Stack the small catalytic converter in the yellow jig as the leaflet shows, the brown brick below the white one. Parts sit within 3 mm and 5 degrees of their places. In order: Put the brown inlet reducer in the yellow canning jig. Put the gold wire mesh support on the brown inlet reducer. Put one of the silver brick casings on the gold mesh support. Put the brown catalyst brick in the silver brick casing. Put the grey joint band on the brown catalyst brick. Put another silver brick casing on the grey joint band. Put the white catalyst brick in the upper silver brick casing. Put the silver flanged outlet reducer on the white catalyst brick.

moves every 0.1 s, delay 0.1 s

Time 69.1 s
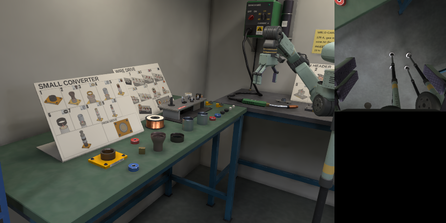C517 R630561587500600500585500552120e692539639

hold
R500497500
R500490500e500491500
R500483500e500482500
R500480499e500478501
R500485500e500483501
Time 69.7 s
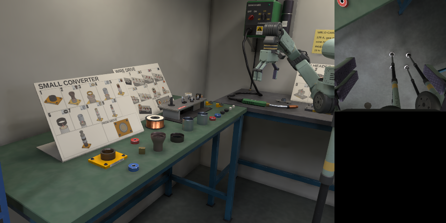C517 R630555587500600500585500552120e692533639

R500492500
hold
R500499500
hold
hold
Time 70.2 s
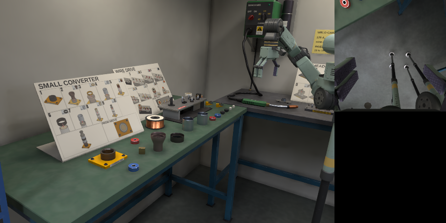C517 R630552587500600500585500552120e692531639

hold
B500501500
B501505500
B502509500
B503513500
B503516500
B504519500
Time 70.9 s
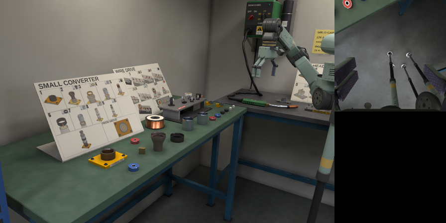C517 R626552585500600500585500552120e687531637

B504523501
B505527501
B506530500
B507533500
B507535500
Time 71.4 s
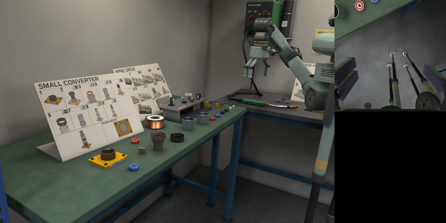C517 R612552580500600500585500552120e673531632

B507538501
B507539501
B508540500
B508542500
B508543501
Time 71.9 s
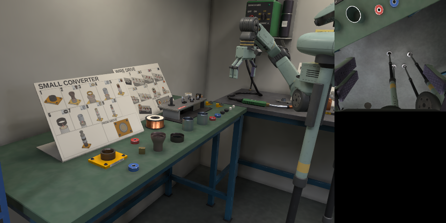C517 R592552572500600500585500552120e652531624

B509545501
B509546500
B509546500
B509545501
B509543501
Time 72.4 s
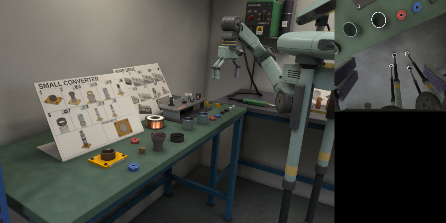C517 R569552563500600500585500553120e629531615

B508543500
B508542500
B508541501
B508539501
B507536500
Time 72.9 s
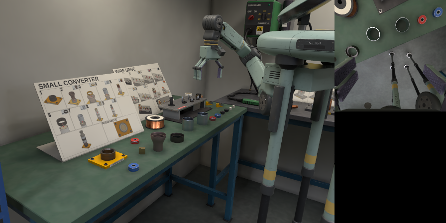C517 R547552555500600500585500553120e607531607

B506533500
B506531500
B506528501
B505525501
B504522500
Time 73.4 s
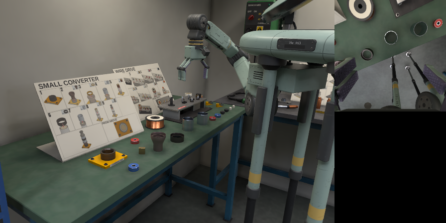C517 R531553549500600500585500553120e592531602

B503518500
B503514500
B502510500
B501506500
hold
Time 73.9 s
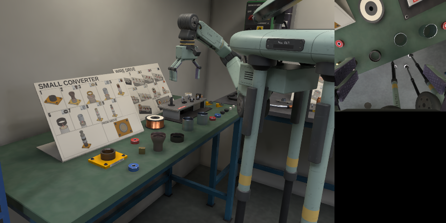C517 R524553546500600500585500553120e585531599

hold
hold
hold
hold
R496507490500495500460
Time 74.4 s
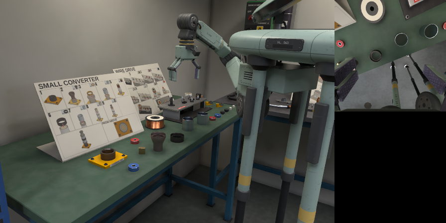C517 R523552546500600500585500553120e585531599

R491514480500490500500
R486519472500486500500
R484522468500483500500
R484523466500482500500
R483525465500482500500
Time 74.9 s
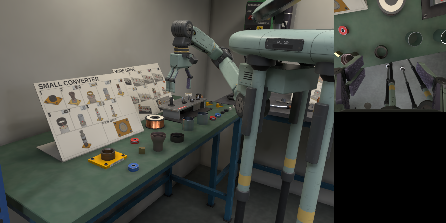C517 R516563531500600500568500573090e569533597

R484524466500483500500
R484523466499483501500
R484523465499482501500
R483524465499481500500
R483524466500482500500
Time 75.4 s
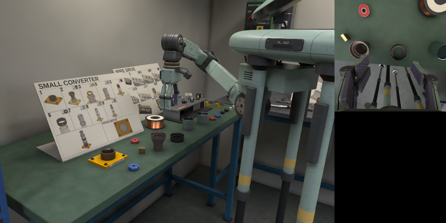C517 R506576513501600500540500592080e548537589

R484524466500483501500e469507479
R484525465499483501500
R484525468499483501500
R487521475499486500500
R491517482500489500500
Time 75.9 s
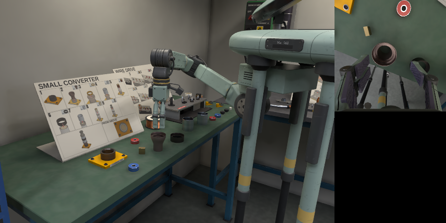C517 R497589497501600500511500599080e532542578

R496509491500494501500
hold
hold
R500500500
hold
